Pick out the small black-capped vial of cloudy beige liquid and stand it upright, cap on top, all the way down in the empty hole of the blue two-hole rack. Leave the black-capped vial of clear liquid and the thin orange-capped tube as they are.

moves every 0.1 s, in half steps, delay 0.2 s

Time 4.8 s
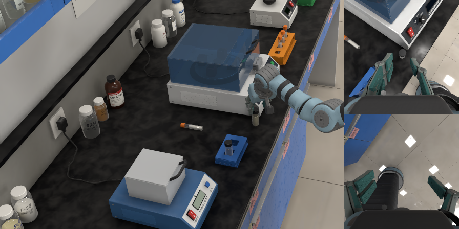C538 R680781686500600500593500537120e701741632 L536803643493585552599499515044e579757568

L498496524
L498496514
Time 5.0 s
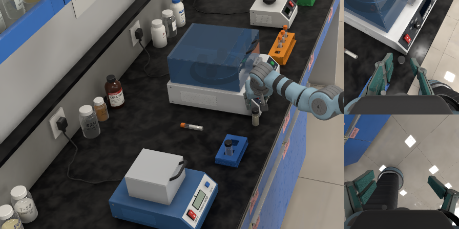C538 R680781686500600500593500537120e701741632 L536802647496584554600499508044e579750572

L498498508500500502500
hold
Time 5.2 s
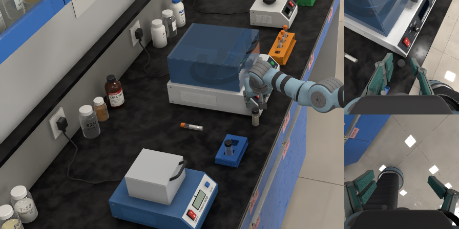C538 R680781686500600500593500537120e701741632 L536802649496584554600499508044e579749574

hold
hold
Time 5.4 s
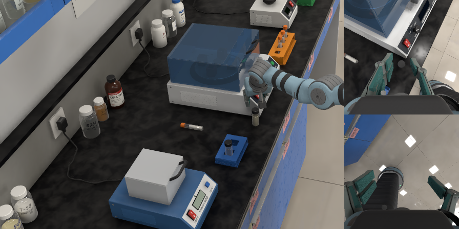C538 R680781686500600500593500537120e701741632 L536802649496584554600500508044e579747575

hold
R500504500 L500504500
R500518500e500518500 L500516500e500520500
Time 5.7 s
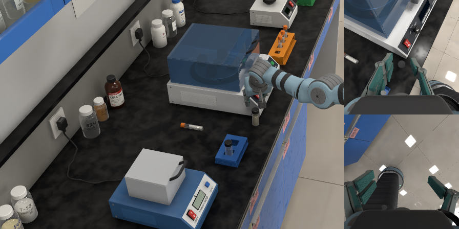C538 R680781686500600500593500537120e701741632 L535802650496584554600500508044e579746575

R500536498e500538500 L500534500e500542498
R500552498e500554500 L500552500e500554498
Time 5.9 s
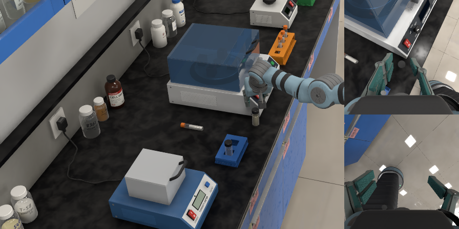C538 R680782686499600500593500537120e701742632 L535803650496584554600500508044e579747575

R500554500e500554500 L500556502e500548502
R500554502e500550500 L500554502e500542502
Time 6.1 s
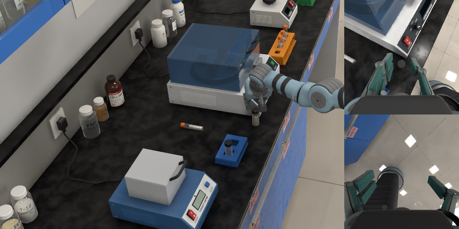C538 R680787686500600500593500537120e701747632 L535809649496584554600500508044e579753575

R502548500e500548500 L500548500e500546500
R502534498e500540502 L500532498e500550496
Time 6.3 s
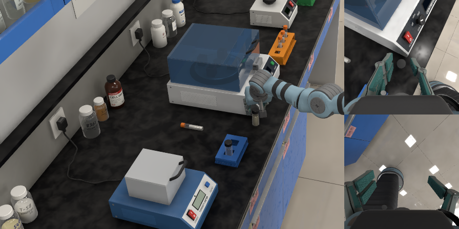C538 R680792686500600500593500537120e701750632 L536813650496584554600500508044e579755575

Re500522502 L500516498e500534496
R500504500
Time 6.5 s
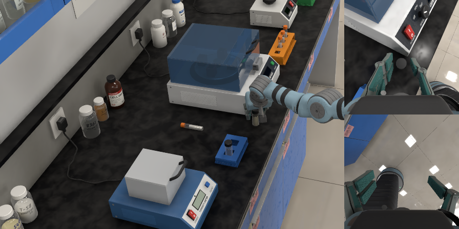C538 R680797686500600500593500537120e701755632 L535818650496584554600500508044e579760575

hold
hold
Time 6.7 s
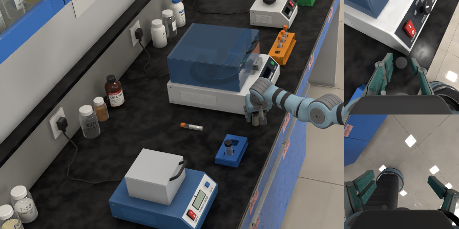C538 R680797686499600500593500537120e701758633 L535819650496584554600500508044e579764575

hold
L500500500500500500474
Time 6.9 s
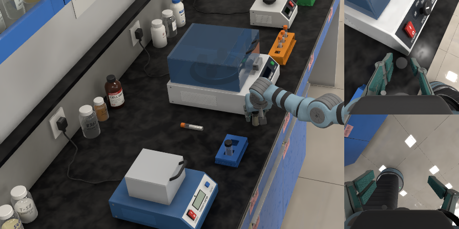C538 R680798686500600500593500537120e701758632 L535819650496584554600500508044e579764575

hold
hold
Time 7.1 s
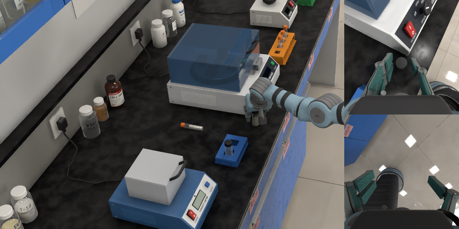C538 R680798686500600500593500537120e701758632 L535819650496584554600500508042e579764575

hold
L500498498
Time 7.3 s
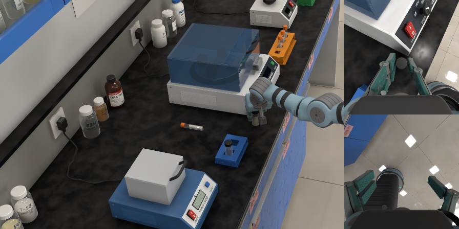C538 R680798686500600500593500537120e701758632 L535819650496584554600500508024e579763575

L498482494500492500500
L492460488500480500500
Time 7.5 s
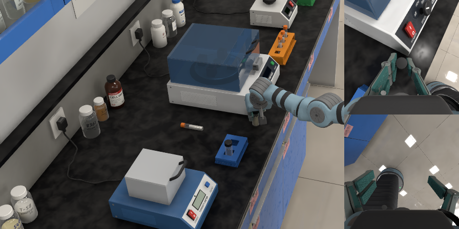C538 R680798686500600500593500537120e701758632 L535819650496584554600500508024e579764575

L482440474500462500500
L469430458500448500500
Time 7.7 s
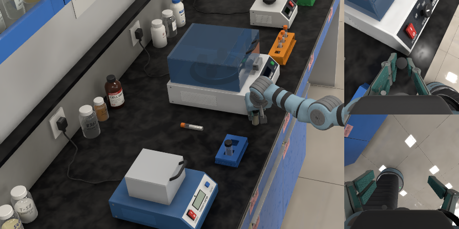C538 R680798686500600500593500537120e701758632 L534815649492584554599500515024e579768573

L457436441500440500500
L447450429500434498500
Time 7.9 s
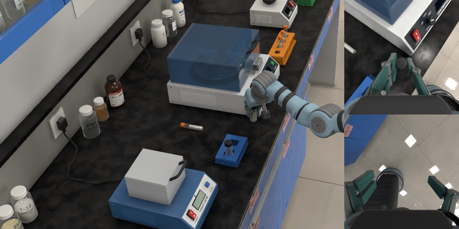C538 R680798686500600500593500537120e701758633 L532808645482584551595501532024e579772569

L441474421500434498500
L439492417500434500500
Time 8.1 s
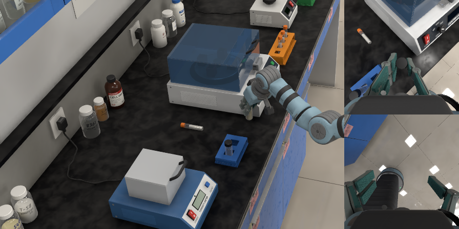C538 R680798686499600500593501537120e701758633 L527802638471584547585500552024e577774565

L445514425500442500500
L455528439498452500500
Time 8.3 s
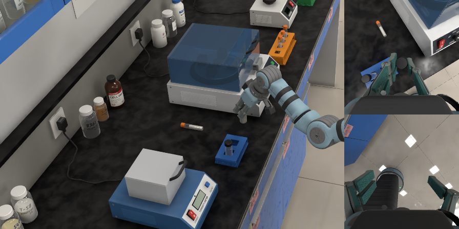C538 R680798686499600500593501537120e701758632 L522801632465584541575499566024e576774564

L471530460498470500500
L486524480
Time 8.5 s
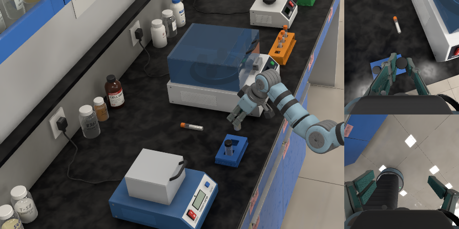C538 R680798686499600500593500537120e701758632 L517803624458584534561499579024e575775560

L494514492
L498506496
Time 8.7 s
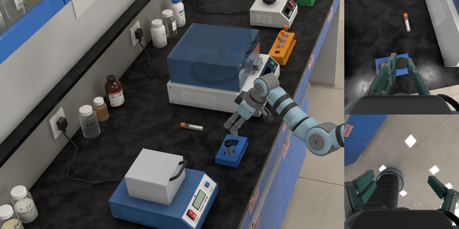C538 R680798686500600500593500537120e701758632 L514806621455584530554500584024e575777558

L500506498
L502508498
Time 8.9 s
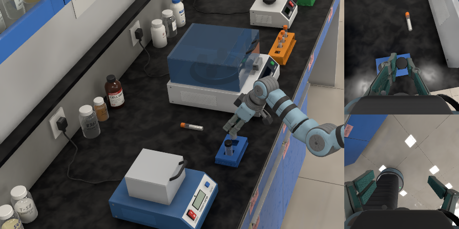C538 R680798686500600500593500537120e701758632 L514807620455584529554500584024e575777558

hold
L500502500
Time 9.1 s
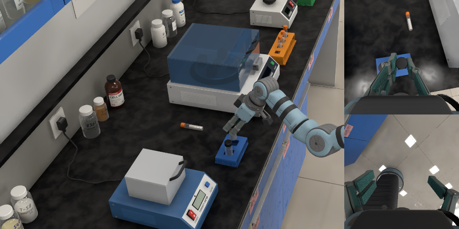C538 R680798686500600500593500537120e701758632 L514808620454584529554500584024e575777558

hold
hold
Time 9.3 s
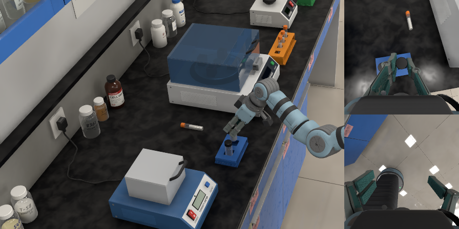C538 R680798686500600500593500537120e701758632 L514808620455584529554500584024e575777558

hold
L500504500
L500508500
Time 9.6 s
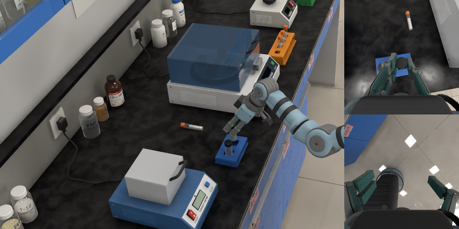C538 R680798686500600500593500537120e701758632 L514808620455584529554500584024e575777558

L500510500
L500510500
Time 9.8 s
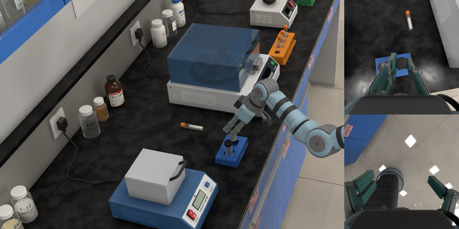C538 R680798686500600500593500537120e701758632 L513809620455584529554500584024e575777558

L500510500
L500510500
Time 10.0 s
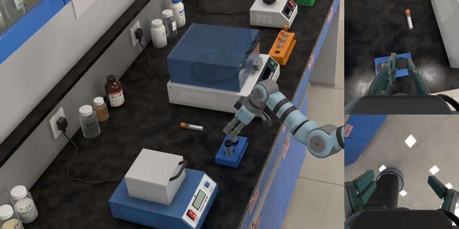C538 R680798686500600500593500537120e701758632 L513810621455584529554500584024e575778558

L500512500
L500512500
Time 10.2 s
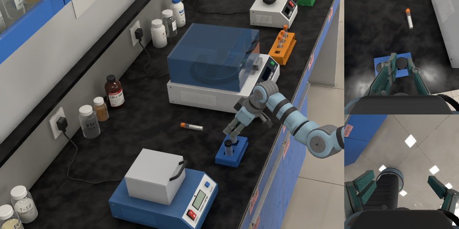C538 R680798686500600500593500537120e701758632 L513812621455584529554500584024e576778558

L500512500
L502510500
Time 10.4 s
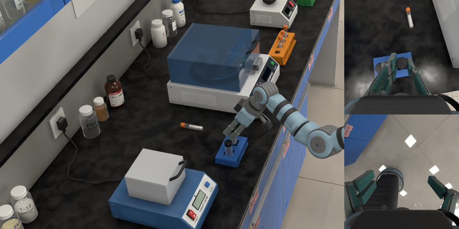C538 R680798686500600500593500537120e701758632 L513813621455584529554500584024e576778558

L502510498
L500510498
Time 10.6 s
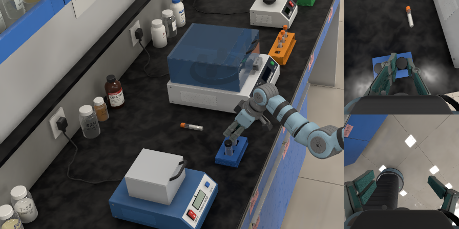C538 R680798686500600500593500537120e701758632 L513814621455584529554500584024e576779558

L500512500
L500512500
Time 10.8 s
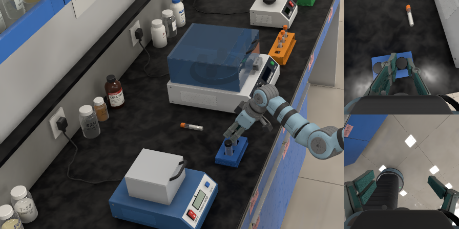C538 R680798686500600500593500537120e701758632 L513815620455584529554500584024e576779557

L502512500
L502512500
